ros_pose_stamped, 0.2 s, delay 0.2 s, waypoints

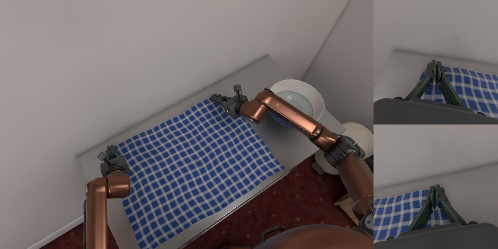R 798 -302 41, 82 5 -57, 7 -100 1, 3. L 819 226 41, 81 -12 -57, -15 -99 0, 2. Camera 269 210 1088, 40 -27 -88, -54 -84 1
right_pose: {position: {x: 0.7978, y: -0.3019, z: 0.0412}, orientation: {x: -0.886, y: -0.031, z: -0.462, w: 0.013}}
right_gripper: {position: 0.0027}
left_pose: {position: {x: 0.8195, y: 0.2256, z: 0.0415}, orientation: {x: 0.884, y: -0.065, z: 0.462, w: 0.036}}
left_gripper: {position: 0.0024}

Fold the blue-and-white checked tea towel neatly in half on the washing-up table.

right_pose: {position: {x: 0.8076, y: -0.3004, z: 0.1483}, orientation: {x: -0.887, y: -0.030, z: -0.460, w: 0.015}}
right_gripper: {position: 0.0054}
left_pose: {position: {x: 0.8230, y: 0.2283, z: 0.1493}, orientation: {x: 0.885, y: -0.066, z: 0.459, w: 0.035}}
left_gripper: {position: 0.0054}
